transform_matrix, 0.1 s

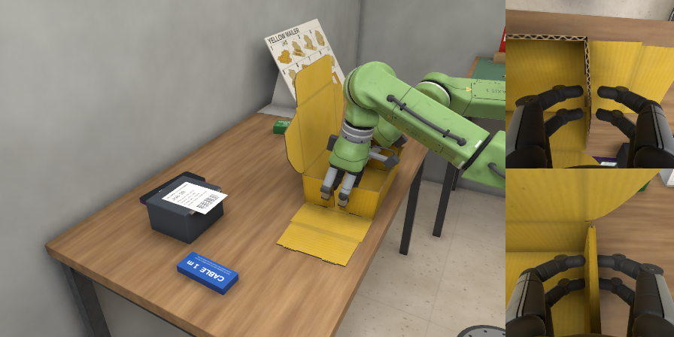R 570 -119 31, 67 -5 -74, -1 -100 5, 10, tips 19 -13 129, 18 14 128, -18 14 129, -18 -14 128. L 532 115 43, 17 0 -99, 0 100 0, 18, tips 18 17 130, 18 -16 131, -18 -16 131, -18 17 130. Base. Camera 322 804 512, 46 -75 -48, -87 -50 -5
right matrix: 0.744 -0.012 0.668 0.570 0.025 -0.999 -0.046 -0.119 0.667 0.051 -0.743 0.031; gripper: 0.010; thumb: 0.019 -0.013 0.129; index: 0.018 0.014 0.128; middle: -0.018 0.014 0.129; ring: -0.018 -0.014 0.128
left matrix: -0.986 0.005 0.169 0.532 0.005 1.000 -0.002 0.115 -0.169 -0.001 -0.986 0.043; gripper: 0.018; thumb: 0.018 0.017 0.130; index: 0.018 -0.016 0.131; middle: -0.018 -0.016 0.131; ring: -0.018 0.017 0.130
base: 0.000 0.000 0.000

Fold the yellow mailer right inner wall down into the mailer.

right matrix: 0.743 -0.011 0.669 0.570 0.028 -0.998 -0.047 -0.118 0.669 0.054 -0.742 0.031; gripper: 0.008; index: 0.018 0.011 0.127; middle: -0.018 0.015 0.129; ring: -0.018 -0.013 0.128
left matrix: -0.986 0.005 0.169 0.532 0.005 1.000 -0.002 0.113 -0.169 -0.001 -0.986 0.043; gripper: 0.011; thumb: 0.018 0.015 0.130; index: 0.018 -0.011 0.131; middle: -0.018 -0.011 0.131; ring: -0.018 0.012 0.130
